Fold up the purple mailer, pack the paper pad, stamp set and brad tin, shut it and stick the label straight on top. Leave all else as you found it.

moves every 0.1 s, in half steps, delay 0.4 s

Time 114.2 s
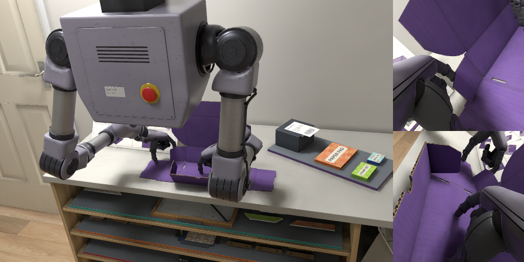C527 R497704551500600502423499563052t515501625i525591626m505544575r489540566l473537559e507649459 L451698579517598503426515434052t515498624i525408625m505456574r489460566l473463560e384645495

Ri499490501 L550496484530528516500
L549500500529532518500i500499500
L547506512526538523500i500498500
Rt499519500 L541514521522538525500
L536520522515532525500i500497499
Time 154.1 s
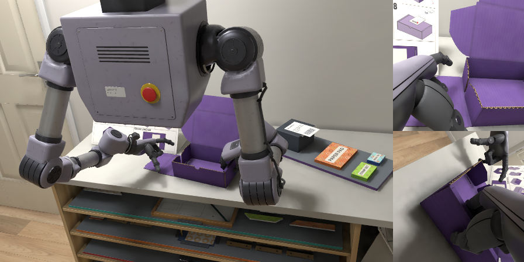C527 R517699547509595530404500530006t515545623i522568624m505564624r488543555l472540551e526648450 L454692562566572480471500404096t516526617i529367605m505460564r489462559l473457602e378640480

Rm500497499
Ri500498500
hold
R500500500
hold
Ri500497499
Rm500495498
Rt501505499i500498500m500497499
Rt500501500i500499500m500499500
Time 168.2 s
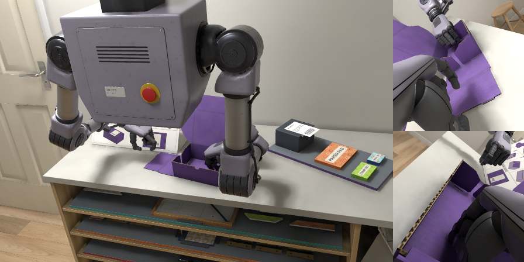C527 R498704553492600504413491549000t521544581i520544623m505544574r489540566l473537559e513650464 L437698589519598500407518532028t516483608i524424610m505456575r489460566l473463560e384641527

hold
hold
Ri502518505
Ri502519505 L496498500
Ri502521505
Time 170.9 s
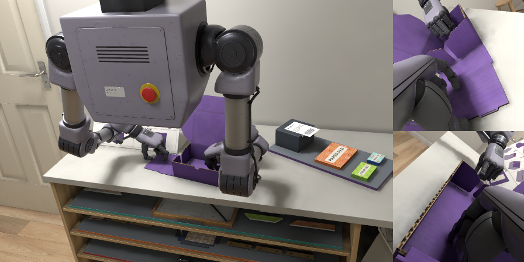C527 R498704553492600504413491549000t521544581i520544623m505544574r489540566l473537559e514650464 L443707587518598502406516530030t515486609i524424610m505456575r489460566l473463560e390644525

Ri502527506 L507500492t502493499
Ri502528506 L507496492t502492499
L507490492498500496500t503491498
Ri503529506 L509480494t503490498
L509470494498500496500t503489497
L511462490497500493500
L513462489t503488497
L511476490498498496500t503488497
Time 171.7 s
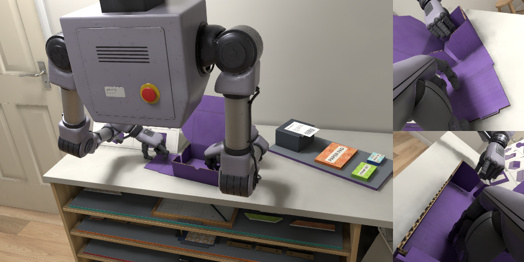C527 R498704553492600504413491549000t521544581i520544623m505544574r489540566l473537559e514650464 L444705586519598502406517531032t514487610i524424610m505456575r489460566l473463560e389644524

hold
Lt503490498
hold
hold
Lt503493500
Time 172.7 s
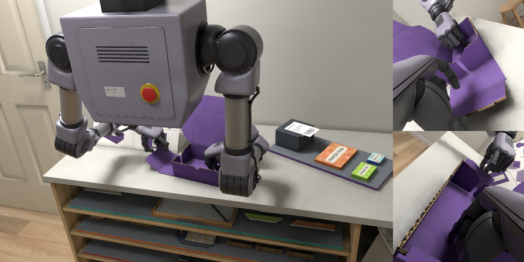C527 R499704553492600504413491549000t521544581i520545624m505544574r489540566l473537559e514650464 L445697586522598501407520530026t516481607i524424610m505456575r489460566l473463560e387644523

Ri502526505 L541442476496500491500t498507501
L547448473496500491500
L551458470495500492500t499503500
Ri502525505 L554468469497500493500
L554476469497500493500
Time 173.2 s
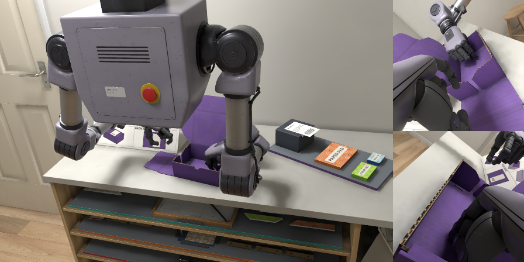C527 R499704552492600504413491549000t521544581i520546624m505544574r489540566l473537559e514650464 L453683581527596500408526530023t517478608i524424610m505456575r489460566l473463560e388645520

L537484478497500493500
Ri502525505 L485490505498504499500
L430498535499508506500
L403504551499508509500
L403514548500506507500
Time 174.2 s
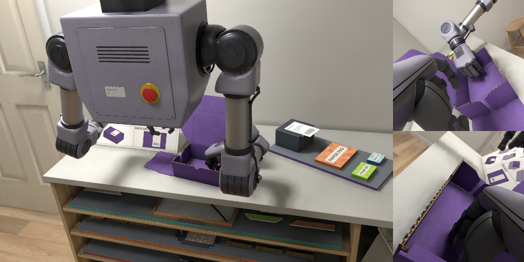C527 R499704552492600504413491549000t521544581i520546624m505544574r489540566l473537559e514650464 L450675582529595495411529534027t515483608i524424610m505456575r489460566l473463560e384642526

L422548528498504511500
L450528516
Ri502525505 L481508505
hold
L497500501
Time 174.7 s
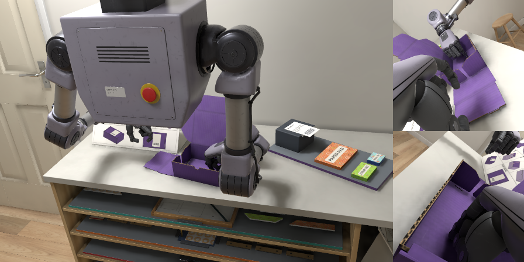C527 R499704552492600504413491549000t521544581i520546624m505544574r489540566l473537559e514650464 L427688590522597493410523537027t515483608i524424610m505456575r489460566l473463560e377636533

L503504499
L522514495503496502500
L541526490506492501500
L552532487507492500500
L552532487507492500500
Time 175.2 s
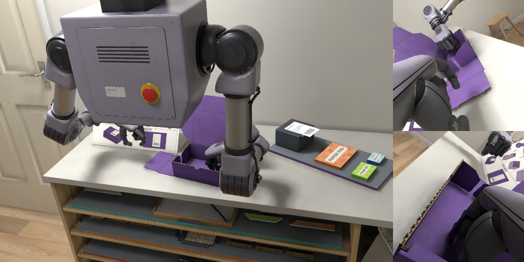C527 R499704552492600504413491549000t521544581i520546624m505544574r489540566l473537559e514650464 L423691592520598492410521538027t515483608i524424610m505456575r489460566l473463560e377636533

L552534487508490502500
L547534489506492501500
L530534493504496500500
L509534496
L502524497
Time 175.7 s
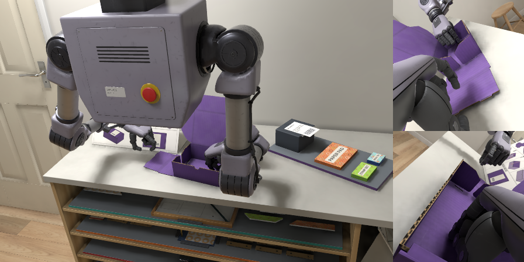C527 R499704552492600504413491549000t521544581i520546624m505544574r489540566l473537559e514650464 L435698589519598498407519533027t515483608i524424610m505456575r489460566l473463560e384641528

L505514496
L508506495
L508500495
L503494495
L503488495
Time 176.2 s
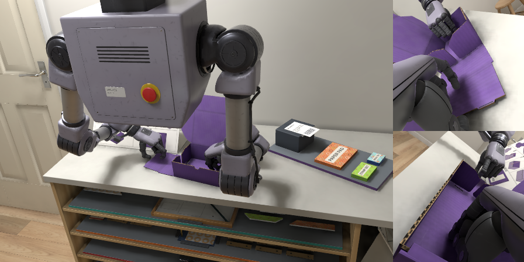C527 R499704552492600504413491549000t521544581i520546624m505544574r489540566l473537559e514650464 L442706588519598502406517531027t515483608i524424610m505456575r489460566l473463560e389643526

Ri502526505 L505478496
L506470494
L511464490t501498500
Ri502527505 L517460487
L523462486
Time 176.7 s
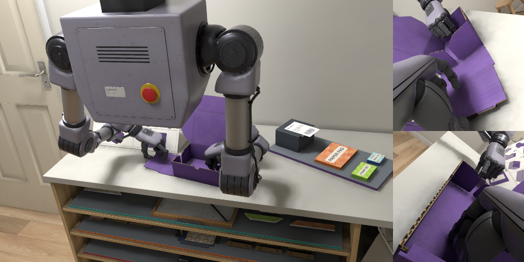C527 R499704552492600504413491549000t521544581i520546624m505544574r489540566l473537559e514650464 L443705587519598502406517531029t515484609i524424610m505456575r489460566l473463560e389644525

L529464483t501497499
L533470480
L534476479t501496499
Ri502527505 L534484479
Ri502528505 L530490481
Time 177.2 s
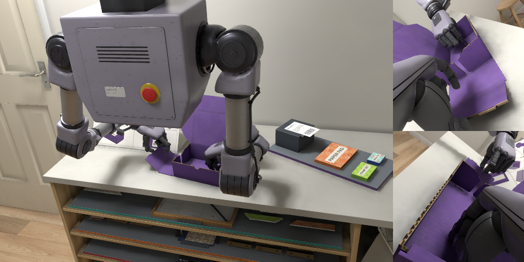C527 R499704552492600504413491549000t521544581i520546624m505544574r489540566l473537559e514650464 L448695584518598502406517531030t515485609i524424610m505456575r489460566l473463560e389644522

L519496488t501497500
L501500498
L479506508t501498501
L464510518
L460516520
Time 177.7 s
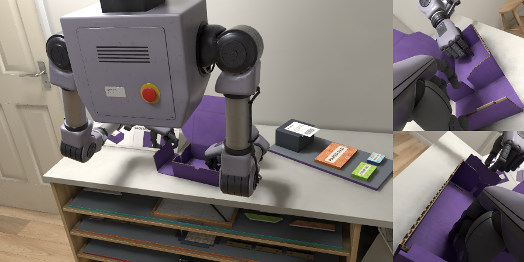C527 R499704552492600504413491549000t521544581i520546624m505544574r489540566l473537559e514650464 L457690580519598502406517531027t515483608i524424610m505456575r489460566l473463560e393646519

L464518518
L469520516t501500500
Ri503528505 L473520514
L474518512t500501500
L471516513
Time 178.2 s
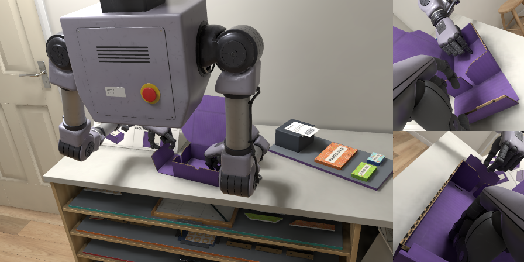C527 R499704552492600504413491549000t521544581i520546624m505544574r489540566l473537559e514650464 L451692583519598502407517531026t516481608i524424610m505456575r489460566l473463560e389645522

L460506520
L452496525t499501500
L464494518
L486498508
Ri503529505
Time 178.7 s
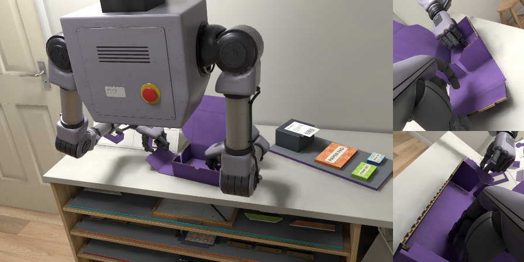C527 R499704552492600504413491549000t521544581i520547624m505544574r489540566l473537559e514650464 L444697586519598501407518531027t516482608i524424610m505456575r489460566l473463560e386643525

hold
hold
hold
L496500500
hold
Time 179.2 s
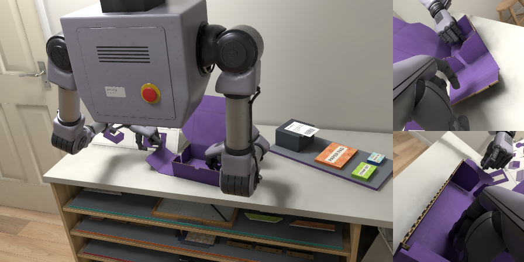C527 R499704552492600504413491549000t521544581i520547624m505544574r489540566l473537559e514650464 L439696589519598502407517531028t515483608i524424610m505456575r489460566l473463560e384641527

hold
L489498503
L460486516499502502500
L427476528497504505500
Ri502527504 L405488529495510509500
L407508518493516512500
L441512509494512510500
L476504504
hold
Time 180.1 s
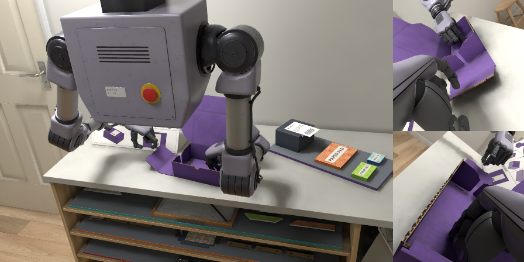C527 R499704552492600504413491549000t521544581i520547625m505544574r489540566l473537559e514650464 L429693593517599500407516533028t515483608i524424610m505456575r489460566l473463560e378637531

hold
hold
Lt500502504i500497506m500500504
Lt500509511i501488513m500498520
Ri502527504 L496500500t500519515i502474513m500477541
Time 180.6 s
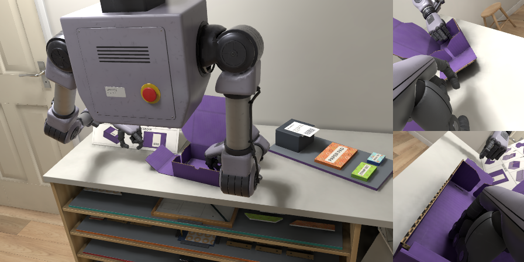C527 R499704552492600504413491549000t521544581i520547624m505544574r489540566l473537559e514650464 L419695594511599496409512538028t515483608i524424610m505456575r489460566l473463560e377635535

Lt500525509i502473506m500445543
Lt500518503i501487501m500449526
Lm500468507
Li500501501m500485500
Lt500501500m500491500
hold
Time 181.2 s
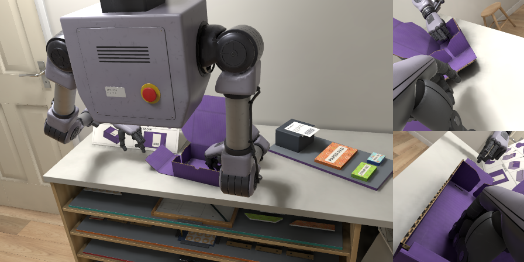C527 R499704552492600504413491549000t521544581i520547624m505544574r489540566l473537559e514650464 L419695594511599496409512538085t515506624i526394624m505419624r489460566l473463560e377635535

L498502499t500499500i500501500m500502499
L505512496502500504500t500495501i500503500m500507499
Ri502526505 L515524490503500507500t500493501i499505500m500510500
L520524486503500507500t500493501i499506499m500506500
L523516486501500505500i500504499m500505501
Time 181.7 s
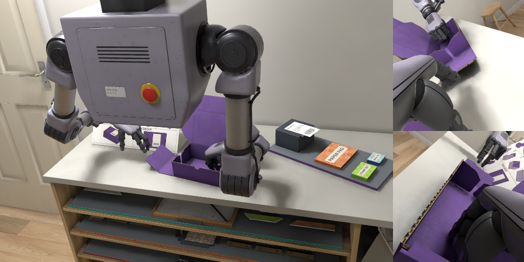C527 R499704552492600504413491549000t521544581i520547624m505544574r489540566l473537559e514650464 L419695594511599496409512538096t515512623i526396625m505394626r489460566l473463560e377635535

Ri502525505 L520506486501500503500i500502498m500503500
Ri502524505 L519498488499500497500i500499499
L520492486497500489500t500500499
Ri502524505 L525486482496500484500t500501500i500501500m500496500
L531486479498500480500t500497500i500501500m500494500
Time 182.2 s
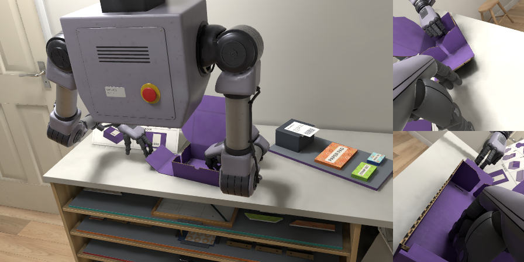C527 R499704552492600504413491549000t521544581i520546624m505544574r489540566l473537559e514650464 L424700591507600497408507539081t515502626i525407626m505407625r489460566l473463560e380638532

Ri502525505 L533484476500500481500m500495500
Ri502525505 L535474477503498483500
L542464474504498486500m500497500
L547458470503498488500
Ri502526505 L549458469503498488500
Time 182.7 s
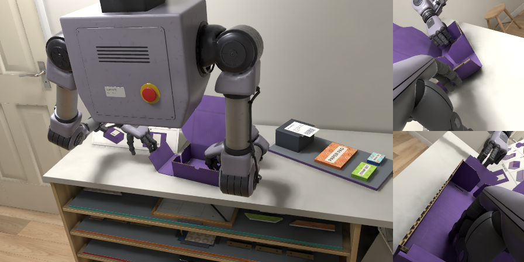C527 R499704552492600504413491549000t521544581i520546624m505544574r489540566l473537559e514650464 L431697588520598496410520538079t515501625i525407625m505408625r489460566l473463560e381640528

L556462466505498489500
L559474465507498492500i500499500
L561486462507496492500m500501500
L563496461508496491500i500496500m500502500
L562514460511496490500
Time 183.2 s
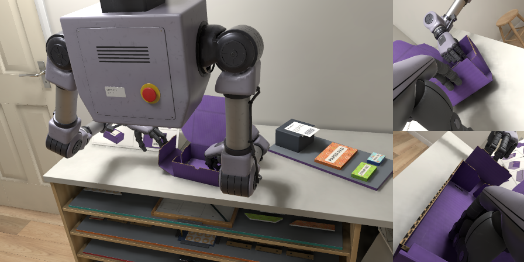C527 R499704552492600504413491549000t521544581i520546624m505544574r489540566l473537559e514650464 L444687580532595500412529537078t515500625i525409626m505405625r489460566l473463560e382643519

Ri502527505 L553526467512496488500
L532520478507496492500
L507508492
Li500500499
hold
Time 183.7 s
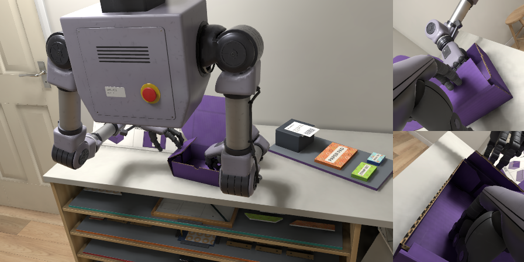C527 R499704552492600504413491549000t521544581i520546624m505544574r489540566l473537559e514650464 L462685571539592509413533537079t515500625i525406626m505406625r489460566l473463560e391647507

L497502501502500501500t500499500i500501500m500502500
L499504497503502502500t500496500i499505501m500505500
L503508495505502503500i499508501m500505500
L506510494505502503500t500496500m500505500
L506510494505504503500t500496500m500505500
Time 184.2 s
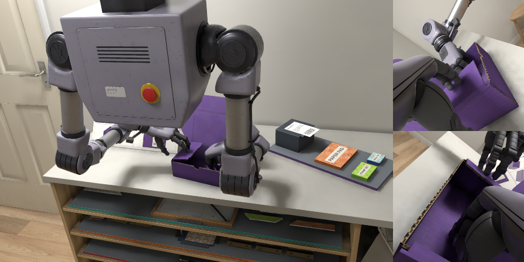C527 R499704552492600504413491549000t521544581i520547624m505544574r489540566l473537559e514650464 L465687569541591511414535536079t515500625i525404625m505407625r489460566l473463560e392648505

L506508494505504503500t500496500i500505500m500505500
L506508494508502502500t500496500i500505500m500505500
L505508496508502502500t500496500i500505500m500505500
Ri502527505 L507506497507500500500t500496500i500505500m500505500
L507504500507498500500t500496500i500499500m500505500
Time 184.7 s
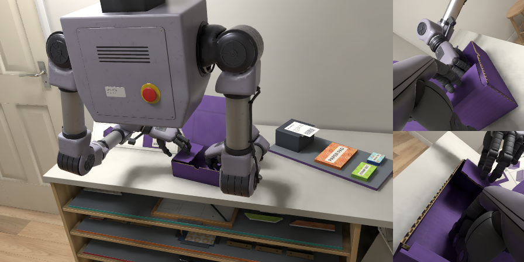C527 R499704552492600504413491549000t521544581i520547624m505544574r489540566l473537559e514650464 L467689568540591514414531540066t515494625i524412626m505415625r489460566l473463560e395648504

L504506500509498501500t500496500m500505500
L503506502511498502500t499496500i500498500m500505500
Ri502526505 L502506501511498505500t499496500m500499500
L499508502513498510500t500496500m500498500
L496508502515498514500t500496500m500498500
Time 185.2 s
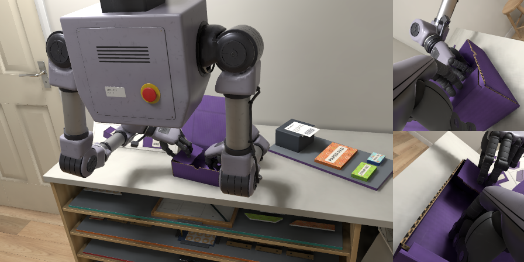C527 R499704552492600504413491549000t521544581i520547624m505544574r489540566l473537559e514650464 L469690568539590520414528542054t516488625i524416625m505422625r489460566l473463560e397649501

Ri502525505 L496510502515500514500t500496500
L496510502515500514500t500496500
L496510502517498515500t500496500
L496510502517498515500t500496500
Ri502524505 L496510502514498516500t500496500
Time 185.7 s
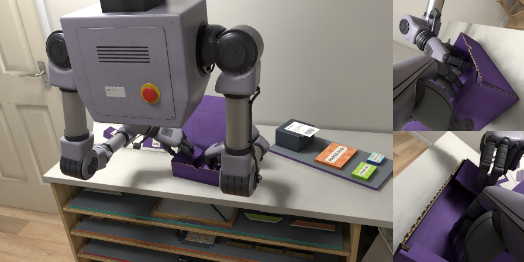C527 R499704552492600504413491549000t521544581i520547624m505544574r489540566l473537559e514650464 L470692568532589531411517543049t515482625i524415625m505422625r489460566l473463560e398649497

L496510502511500513500t500496500
L495508504504500509500t500496500
Ri502523505 L493508508499500506500t500496500
L492508509495500504500t500496500
Ri502522505 L495506509493500503500t500496500m500500501
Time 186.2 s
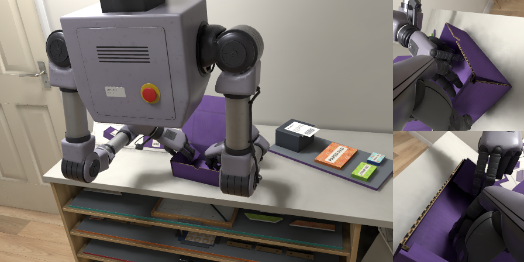C527 R499704552492600504413491549000t521544581i520546624m505544574r489540566l473537559e514650464 L469694569520588543410499544043t515476625i524415625m505422625r489460566l473463560e401649493

Ri502523505 L495506509t500496500m500500501
L494504506496498502500t500497500m500501500
Ri502522505 Lt500497500
L497502501499500502500t500497500m500501499
Ri502520504 Lt500497500
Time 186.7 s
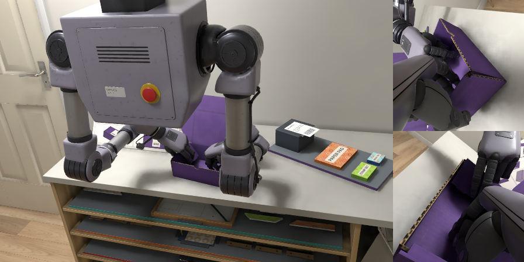C527 R499704553492600504413491549000t521544581i520546624m505544574r489540566l473537559e514650464 L468696571517590541410497544038t515470625i524414625m505420626r489460566l473463560e402649497

Lt500497500
Ri502521504 Lt500497500m500500501
Lt500496500m500500501
Lt500496500
Ri502522505 L497498501499500506500t501493497i500505500m500505499l500500499
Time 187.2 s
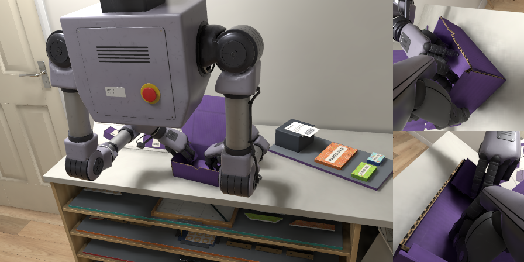C527 R499704552492600504413491549000t521544581i520546624m505544574r489540566l473537559e514650464 L468697571516590540410497544033t515465625i524414625m505420625r489460566l473463560e402649497

L499498502497500510500t502479490i499513499m500513496r500499498l500500498
Ri502523505 L500498500498500508500t505466481i498521498m500520494r500500497l500500497
Lt505465479i499518497m500518494r500500497
Ri502524505 Lt505465480i499515497m500517495r500500497l500500497
Ri502525505 Lt506465480r500500497
Lr500500497l500500498
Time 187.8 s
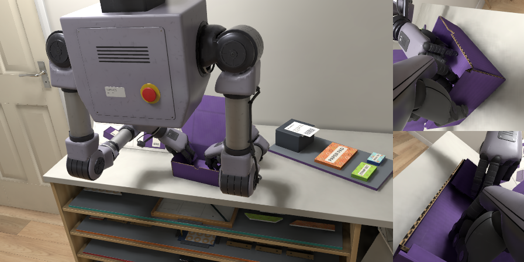C527 R499704553492600504413491549000t521544581i520545624m505544574r489540566l473537559e514650464 L468697572512591539410493544020t515458623i523422625m505426624r489460565l473463559e404650498

Lm500516494r500499497l500500498
Ri502526505 Lr500499497l500499498
Ll500499498
Ri502527505 Lr500499498l500499498
hold
